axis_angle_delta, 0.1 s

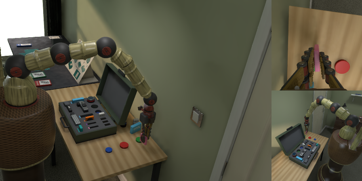R 687 -299 100, 1 0 -100, -100 -5 -1, 12. Base. Camera -272 -1371 1209, 54 69 -48, 82 -57 10

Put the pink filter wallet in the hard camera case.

position: -2.4 3.0 0.8; rotation: 0.02 0.06 1.00 9.5; gripper: 0.7
base: 0.0 0.0 0.0
